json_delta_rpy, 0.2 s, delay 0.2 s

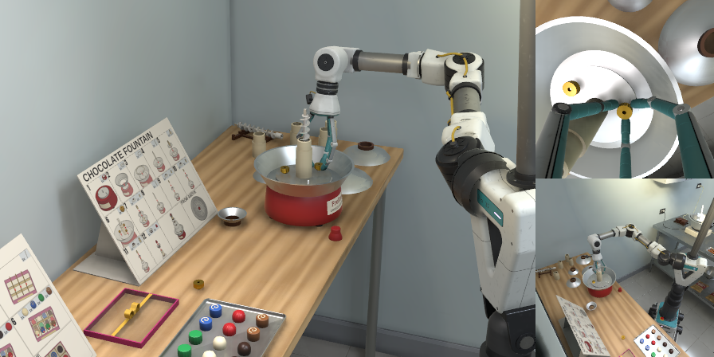R 257 -699 126, 12 13 -98, -97 21 -9, 25, tips 0 -18 198, 16 9 199, -17 12 199. Base. Camera 830 1404 1078, -18 -89 -42, -98 20 0

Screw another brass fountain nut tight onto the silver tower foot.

{"arm": {"position": {"x": 0.0, "y": -0.2, "z": 0.2}, "rotation": {"roll": 0.1, "pitch": -0.1, "yaw": -20.3}, "grip": 0.02, "thumb": {"thumb_x": 0.0, "thumb_y": 15.3, "thumb_z": -5.6}, "index": {"index_x": -18.6, "index_y": -10.4, "index_z": -7.2}, "middle": {"middle_x": 18.1, "middle_y": -10.1, "middle_z": -6.6}}}
